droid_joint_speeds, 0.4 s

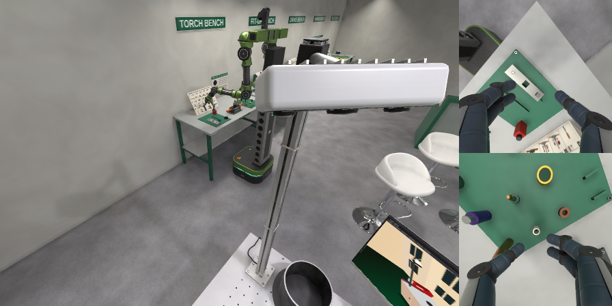R joints 17 1 82 -11 -43 -163, 505 -362 884, 0 0 -100, -88 48 0, 34, tips 0 -26 145, 12 26 146, -12 25 147. L joints 25 -12 109 -11 -58 -162, 410 395 972, 0 0 -100, 76 65 0, 62, tips 0 40 146, 12 -39 147, -12 -39 147. Torso joints 824. Base. Camera -1061 1830 1866, 51 -62 -59, -77 -64 1

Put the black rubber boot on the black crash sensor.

[0.00, 0.00, 0.00, 0.00, 0.00, 0.00, 0.72, 0.000, 0.000, 0.000, 0.000, 0.000, 0.000, 0.000, 0.000, 0.000, -0.64, -0.19, -0.16, -0.50, 0.12, 0.85, 0.49, 0.000, 0.004, 0.000, 0.000, 0.000, 0.000, 0.000, -0.002, 0.001, 0.000, 0.000, 0.000, 0.000]
